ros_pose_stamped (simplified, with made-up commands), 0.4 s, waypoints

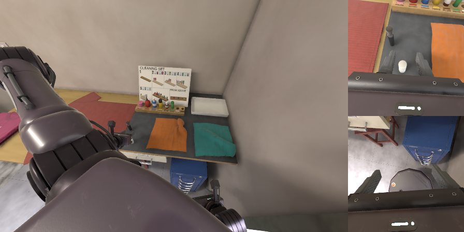R 242 27 46, 20 52 -83, 73 -65 -23, 110. L 242 485 110, 65 42 -63, 54 -84 0, 43. Base. Head 38 48. Camera 113 51 670, 52 41 -75, 62 -79 0
right_pose: {position: {x: 0.2423, y: 0.0265, z: 0.0461}, orientation: {x: -0.885, y: -0.363, z: -0.202, w: 0.210}}
right_gripper: {position: 0.1100}
left_pose: {position: {x: 0.2419, y: 0.4849, z: 0.1098}, orientation: {x: -0.867, y: -0.251, z: -0.413, w: 0.122}}
left_gripper: {position: 0.0435}
base: {forward: 0.0000, left: 0.0000, turn_left: 0.000}
head: {pan: 0.667, tilt: 0.841}

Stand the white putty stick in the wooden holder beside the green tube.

right_pose: {position: {x: 0.2420, y: 0.0266, z: 0.0461}, orientation: {x: -0.885, y: -0.363, z: -0.202, w: 0.211}}
left_pose: {position: {x: 0.2306, y: 0.4855, z: 0.0936}, orientation: {x: -0.862, y: -0.249, z: -0.423, w: 0.126}}
base: {forward: -0.0001, left: 0.0002, turn_left: 0.000}
